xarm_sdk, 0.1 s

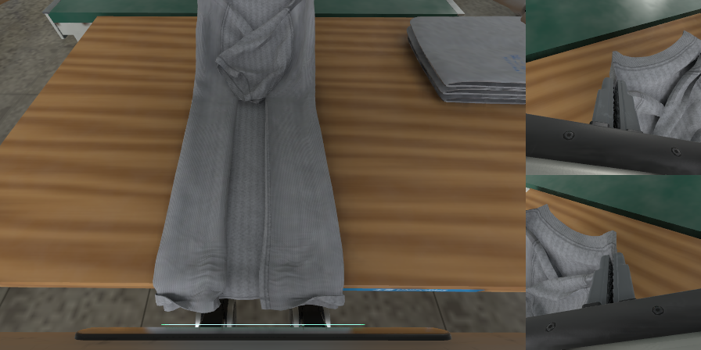R 720 -91 159, 66 52 -54, 62 -78 0, 3. L 720 120 159, 66 -53 -54, -62 -78 0, 3. Base. Head 0 57. Camera 110 0 374, 54 0 -84, 0 -100 0
right.set_servo_cartesian([720.0, -90.8, 158.6, 179.7, -57.6, 38.8])
right.set_gripper_position(25)
left.set_servo_cartesian([720.1, 120.4, 158.9, -179.9, -57.4, -38.8])
left.set_gripper_position(26)
base.move(0.0, 0.0, 0.0)
head.move(0.0, 57.0)

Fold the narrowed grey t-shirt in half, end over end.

right.set_servo_cartesian([702.8, -89.1, 181.2, 179.9, -54.4, 42.6])
right.set_gripper_position(3)
left.set_servo_cartesian([701.8, 122.6, 180.5, -179.5, -53.8, -43.1])
left.set_gripper_position(0)
head.move(0.0, 56.9)
